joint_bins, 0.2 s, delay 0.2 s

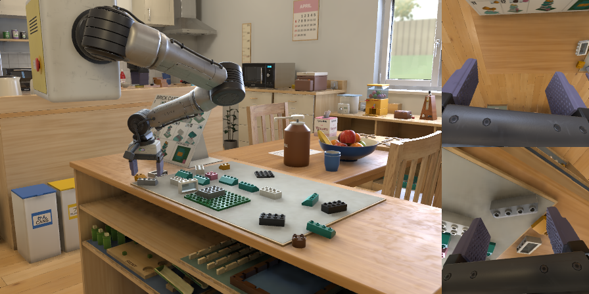R joints 73 -6 -123 113 -129 69 -98, 237 102 54, 10 12 -99, -77 63 0, 78. L joints -28 86 36 113 90 -98 21, 372 525 334, 0 0 -100, 0 -100 0, 94. Torso joints 579. Base. Camera -235 -1213 413, 49 85 -20, 87 -50 -1

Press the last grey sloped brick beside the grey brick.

127 128 127 126 127 127 127 213 128 128 128 128 128 128 128 255 128 128 128 128
